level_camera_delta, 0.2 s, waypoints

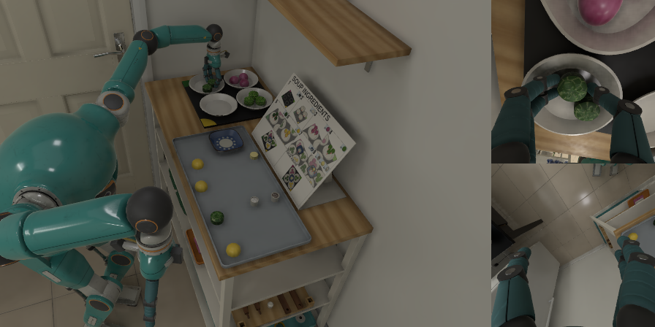R -114 727 399, 0 100 0, 15 0 99, 126, tips 0 -75 146, 12 74 147, -12 74 147. L -80 998 1561, -1 100 1, 57 1 -82, 39, tips 0 29 145, 12 -27 147, -12 -28 147. Base. Camera 1039, 5 69 72, 100 -7 0

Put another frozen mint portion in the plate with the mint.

L500500500500500500507t500504500i500497500m500496500 B500500500
